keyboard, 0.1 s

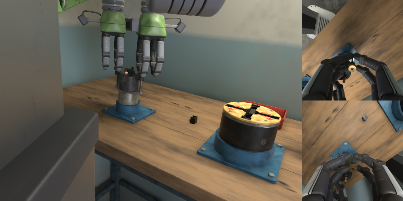R 2 138 621, 0 100 0, 24 0 -97, 3, tips 19 -10 145, 18 9 144, -18 16 146, -18 -17 146. L -104 139 661, -1 100 0, -24 0 97, 0, tips 18 8 143, 18 -5 142, -18 -17 146, -18 16 146. Camera 274, 2 34 94, 100 -7 0

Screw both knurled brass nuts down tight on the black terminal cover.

R> s4 e12 x3 index 0 1 -1 L> w3 e12 index 0 -1 0
